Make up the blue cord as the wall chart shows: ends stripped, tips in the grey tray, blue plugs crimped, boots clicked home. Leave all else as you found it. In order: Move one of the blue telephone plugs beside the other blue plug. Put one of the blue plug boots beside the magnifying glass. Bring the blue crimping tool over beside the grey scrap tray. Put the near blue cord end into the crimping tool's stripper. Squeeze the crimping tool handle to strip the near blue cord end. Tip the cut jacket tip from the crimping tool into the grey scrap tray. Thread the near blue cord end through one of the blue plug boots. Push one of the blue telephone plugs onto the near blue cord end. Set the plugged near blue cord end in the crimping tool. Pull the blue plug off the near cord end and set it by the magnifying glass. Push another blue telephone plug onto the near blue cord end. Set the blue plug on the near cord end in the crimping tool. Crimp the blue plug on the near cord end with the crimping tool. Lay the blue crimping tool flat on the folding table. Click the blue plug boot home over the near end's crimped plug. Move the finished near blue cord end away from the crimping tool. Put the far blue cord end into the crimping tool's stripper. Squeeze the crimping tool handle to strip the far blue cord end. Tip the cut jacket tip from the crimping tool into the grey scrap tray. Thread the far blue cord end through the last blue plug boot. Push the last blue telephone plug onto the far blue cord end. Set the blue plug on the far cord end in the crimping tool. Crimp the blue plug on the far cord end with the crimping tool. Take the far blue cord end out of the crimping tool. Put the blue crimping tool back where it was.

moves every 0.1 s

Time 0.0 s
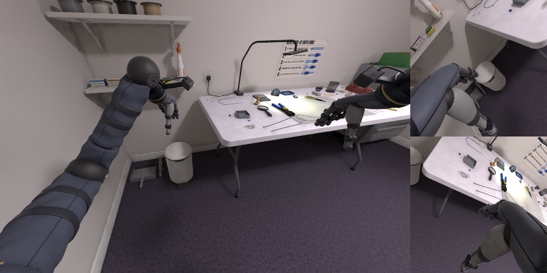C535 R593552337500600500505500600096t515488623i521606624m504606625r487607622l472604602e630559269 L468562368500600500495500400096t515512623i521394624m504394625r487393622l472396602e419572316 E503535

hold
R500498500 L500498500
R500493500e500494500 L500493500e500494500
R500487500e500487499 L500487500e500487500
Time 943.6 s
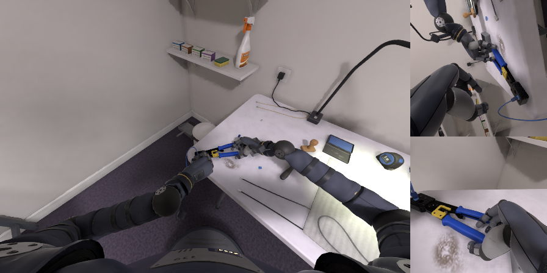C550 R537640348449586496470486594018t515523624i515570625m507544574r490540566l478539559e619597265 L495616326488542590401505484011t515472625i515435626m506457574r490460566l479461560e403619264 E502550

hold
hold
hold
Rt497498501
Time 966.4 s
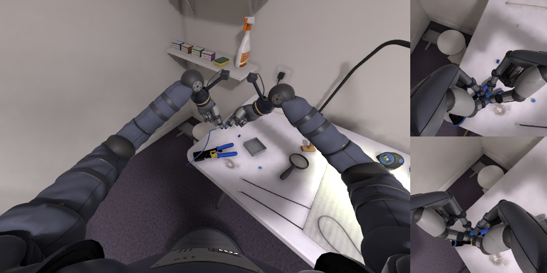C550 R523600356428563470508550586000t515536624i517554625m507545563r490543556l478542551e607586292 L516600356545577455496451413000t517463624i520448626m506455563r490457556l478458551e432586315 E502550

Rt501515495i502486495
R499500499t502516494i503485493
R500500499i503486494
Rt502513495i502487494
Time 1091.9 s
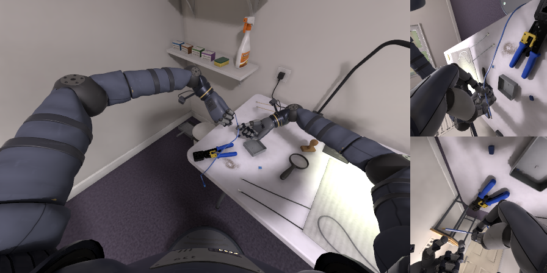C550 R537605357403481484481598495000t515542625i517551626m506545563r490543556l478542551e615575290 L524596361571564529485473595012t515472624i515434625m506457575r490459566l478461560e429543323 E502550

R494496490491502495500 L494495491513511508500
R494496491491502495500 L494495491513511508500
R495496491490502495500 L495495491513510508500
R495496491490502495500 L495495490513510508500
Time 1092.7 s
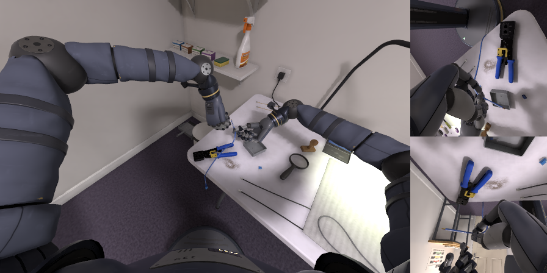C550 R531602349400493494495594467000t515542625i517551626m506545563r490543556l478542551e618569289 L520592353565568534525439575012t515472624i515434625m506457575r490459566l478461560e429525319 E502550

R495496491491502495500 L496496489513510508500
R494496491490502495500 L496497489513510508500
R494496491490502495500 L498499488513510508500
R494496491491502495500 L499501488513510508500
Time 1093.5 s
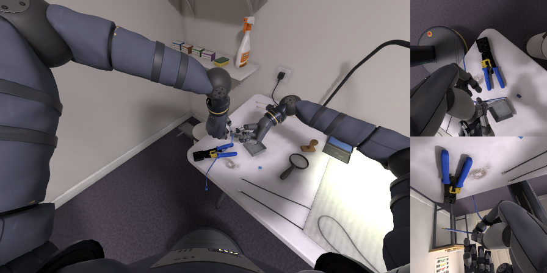C550 R528600343400504499504585448000t515542625i517551626m506545563r490543556l478542551e618565290 L520594346560568542559427534012t515472624i515434625m506457575r490459566l478461560e439511314 E502550

L505504502507506505500e510499500
Le502503502
hold
hold
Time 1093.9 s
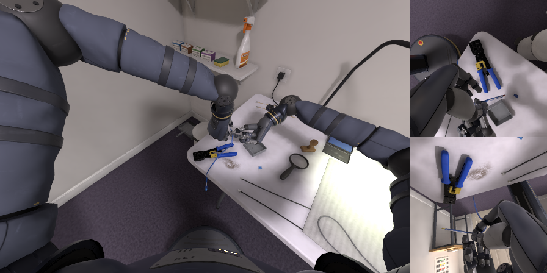C550 R528600343400504499504586448000t515542625i517551626m506545563r490543556l478542551e618565290 L521595346559568543564428526012t515472624i515434625m506457575r490459566l478461560e441511314 E502550

hold
hold
hold
hold
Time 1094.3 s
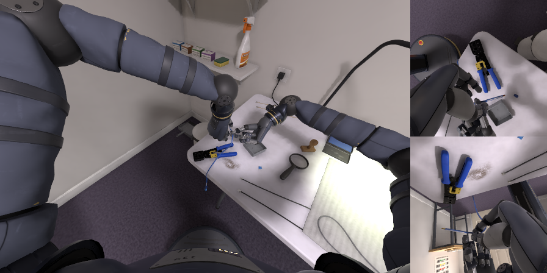C550 R528600343400504499504586448000t515542625i517551626m506545563r490543556l478542551e618565290 L521595346559568543564428526012t515472624i515434625m506457575r490459566l478461560e441511314 E502550

hold
hold
hold
hold
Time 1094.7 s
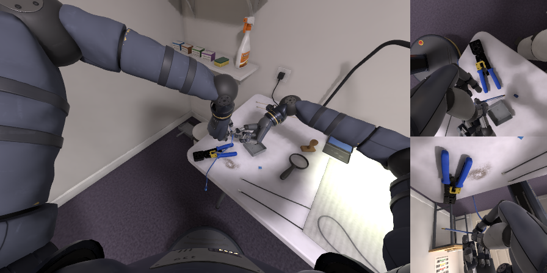C550 R528600343400504499504586448000t515542625i517551626m506545563r490543556l478542551e618565290 L521595346559568543564428526012t515472624i515434625m506457575r490459566l478461560e441511314 E502550

L500504500501498494500t500498500i500502500e488509504
L500508501501495488500t500496500i500505500e478518507
L500509501501494485500t500499500i500501500e478517506
L500508502501494485500t500495499i500505499m500500498r500500499l501500499
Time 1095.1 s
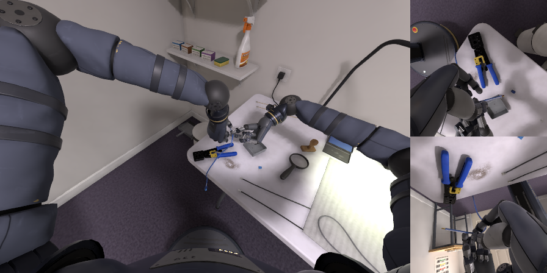C550 R528599343400504499504585448000t515542625i517551626m506545563r490543556l478542551e618565290 L521597347566558548551419528007t515469624i515437625m506457575r490459566l478461560e435516316 E502550

L503508502501495486500t500498500i500502500m500499500r500501500l501500500
L505508503500495486500t500498499i500503499m500499500
L506507504500494486500t500494498i501507498m500500498r500500498l500500498
L506506504501495487500t500500501i500501500m500501500r499500500l500501500
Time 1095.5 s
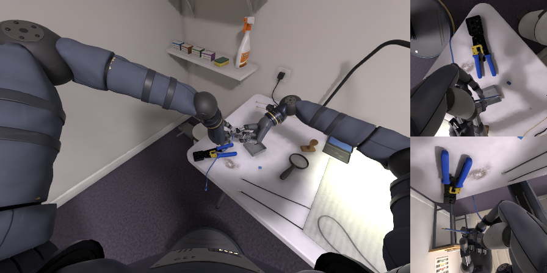C550 R528600343400504499504586448000t515542625i517551626m506545563r490543556l478542551e618565290 L523600349572543554530410531001t515465623i516442624m506456573r490460565l479461559e429521318 E502550

L505504503501497491500t500497500i500503500m500500499r500500499l500500499
L504502503t501494498i501505498m500500497r500500497l500500498
Lt500502501i500496501m500500501r500500501l500500501
Li499494502m500500502
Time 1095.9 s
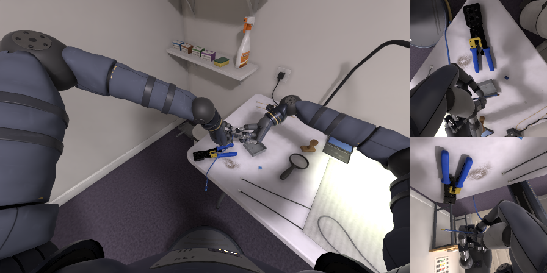C550 R528600343400504499504586448000t515542625i517551626m506545563r490543556l478542551e618565290 L525601350574537556522408531000t516462623i517445624m506457572r490460564l479461558e428524318 E502550

Lt500506502i499493502r500500502
Lt500502500i499498500m500500501
L500500500
hold
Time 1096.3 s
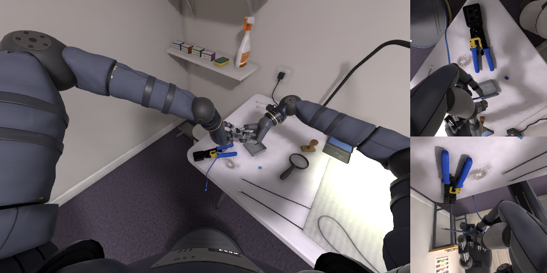C550 R528600343400504499504586448000t515542625i517551626m506545563r490543556l478542551e618565290 L525601350574537556522408531005t515467624i515439625m506457574r490460566l479461560e428524318 E502550

hold
Lt500495500i501504500
L501500500
Lt500495500i501504500
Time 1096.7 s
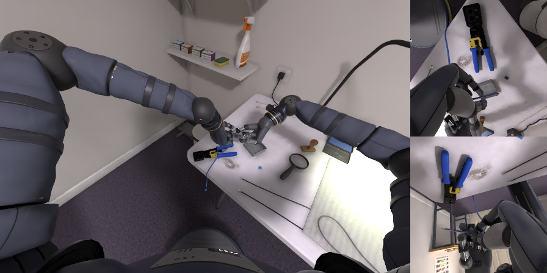C550 R528600343400504499504586448000t515542625i517551626m506545563r490543556l478542551e618565290 L525601350574537556522408531000t515464624i516442625m506457574r490460566l479461560e429524319 E502550

Lt500496500i500504500
Lt500496500i500504500
Lt500496500i500504500
Lt500499499i500501499
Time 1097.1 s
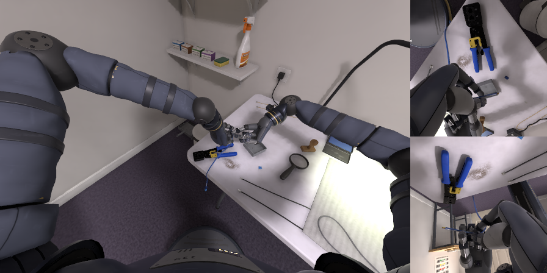C550 R528600343400504499504586448000t515542625i517551626m506545563r490543556l478542551e618565290 L526601350574537556522408531000t515460625i516445626m506457574r490460566l479461560e429524319 E502550

Lt500496498i500504498m500500498r500499499l500499498
Li501504498m500500497r500500497
Lt501495499i501505499m500500497r500500497l501500497
Lt501494499i501506499m500500497r500500497l500500498
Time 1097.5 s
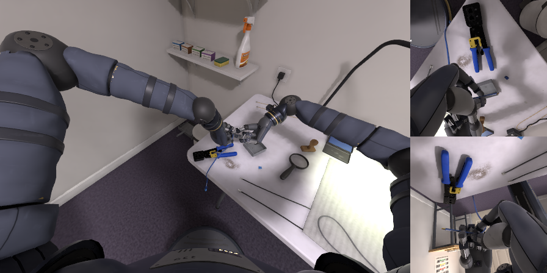C550 R528600343400504499504586448000t515542625i517551626m506545563r490543556l478542551e618565290 L526601350574537556522408531000t515460624i517446625m506457572r490460563l479460557e429524319 E502550

Lt501490497i501509497m500500497r500500497l500500498
Li502510496m500500497r500500497l501499498
Lt501489496i502510496m500500497r500500497l501499498
Lm500500497r500499497l500499498
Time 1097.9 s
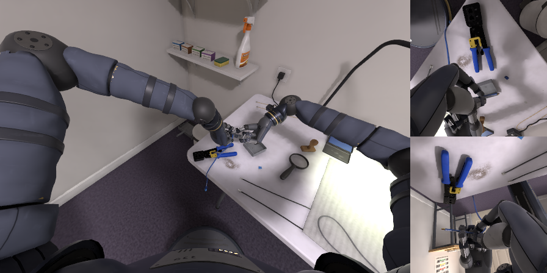C550 R528600343400504499504586448000t515542625i517551626m506545563r490543556l478542551e618565290 L526601350574537556522408531000t515459624i517447625m506456568r490460560l479460554e429524319 E502550

Lm500500497l500500498
hold
Rt501512496 Lt501490497m500499498r499499498l500499498
Rt501506498i501495498m500500502r500499501l501499501
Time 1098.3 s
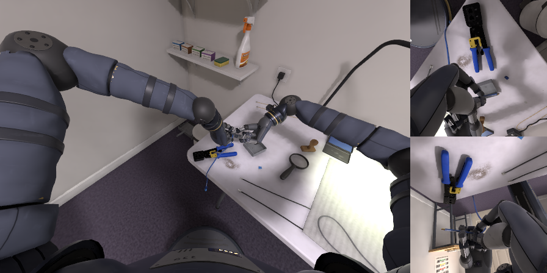C550 R528600343400504499504586448000t515542625i517551626m506545563r490543556l478542551e618565290 L526601350574537556522408531000t515459624i517447625m506456564r490459557l478459552e429524319 E502550

Rt500495499i499506500m500500506r500498505l500499503
Rt501488500i498516501m500499510r500499506l501497506 Lm500499498r500498499
Rt501486500i498514500m500499508r500499504l501498506
Rm500499504r500500502
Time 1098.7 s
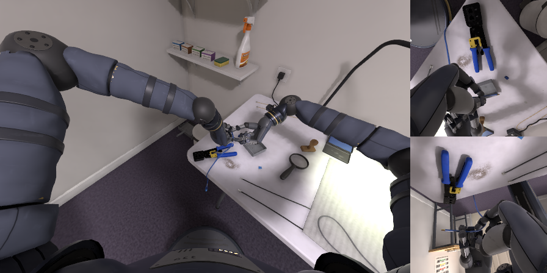C550 R528600343400504499504586448009t515530625i515565626m506544573r490541562l479539558e618565290 L526601350574537556522408531000t515459624i517447625m506454562r490457556l478458551e429524319 E502550

Rt500496500i500502500m500500502r500500502l500500502
Rt500499500
Rr500500502l500500501
R504500500
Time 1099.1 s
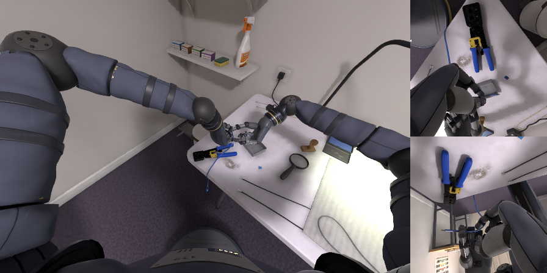C550 R528600343400504499504586448011t515528624i515566626m506544574r490541565l479539559e618565290 L526601350574537556522408531000t515459624i517447625m506454562r490457556l478458551e429524319 E502550

R508499500i500500499r500499501
R514499500r500499501
R518499499e506495494 Lt502490497
R521500499
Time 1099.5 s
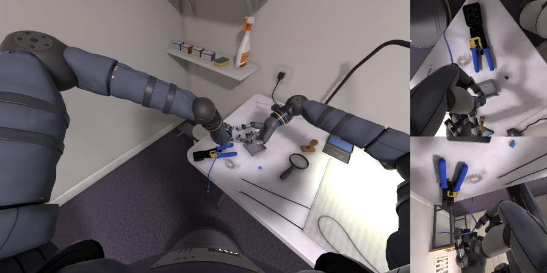C550 R535599343400504499504586448011t515528624i516565625m506544574r490540566l479539559e620564288 L526601350574537556522408531000t515459625i517447625m506454562r490457556l478458551e429524319 E502550

R520499500
R512499500
R504499500
hold
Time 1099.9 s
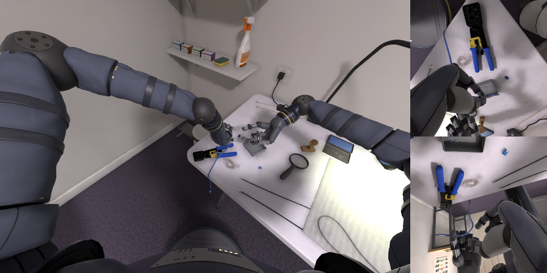C550 R539599343400504499504586448011t515528624i516565625m506544574r490540566l479539559e622563285 L526601350574537556522408531000t515459625i517447625m506454562r490457556l478458551e429524319 E502550

Lt503489496
hold
hold
hold
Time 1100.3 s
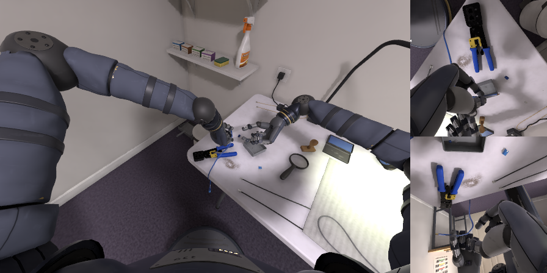C550 R539599343400504499504586448011t515528624i516565625m506544574r490540566l479539559e622563285 L526601350574537556522408531000t516459624i517446625m506454562r490457556l478458551e429524319 E502550

hold
Ri499501501
Rt500493501i500509502m499501505r500499503
Rt499479502i500519502m499507527r499499520l501496509
Rt500468500i502531500m498532546r497521547l500505534
Rt500469497i505529497m499556540r497555550l496535547
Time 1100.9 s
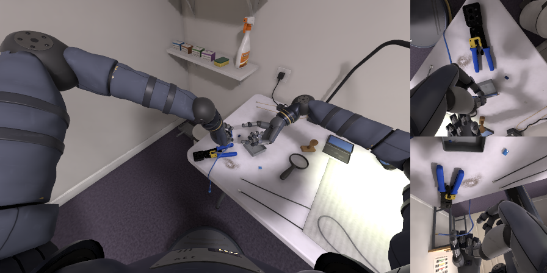C550 R539599343400504499504586448047t515508626i516587628m505553605r489541592l480535575e622563286 L526601350574537556522408531000t516459624i517446625m506454562r490457556l478458551e429524319 E502550

Rt501480497i504518497m500553520r498560531l490564531
R500500500m499525505r500543506l494554508
Rt500497499m500511499r501517498
Rr500508498l500511495
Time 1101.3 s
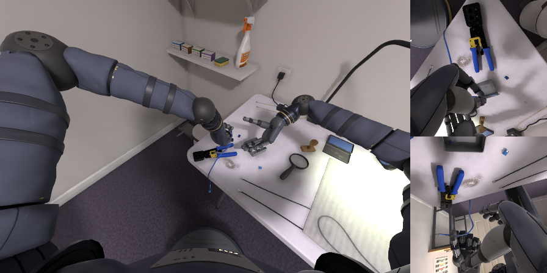C550 R539599343400504499504586448096t515488623i520605624m504602626r488603622l472598605e622563286 L526601350574537556522408531000t516459624i517446625m506454562r490457556l478458551e429524319 E502550

R502500499502498499500t500506501i501492501m500495499r500494500l500499501 L497499501500502500500
R506500498507493497500t500510501m500488500r500488500l500493503 L491497505502507501500
R506500499511489496500t500509501i500493500m500488500l500496502 L485496509504510502500
R501501500512487495500t500506500i500495500m500495500l500498501 L482496510505512503500e483499495
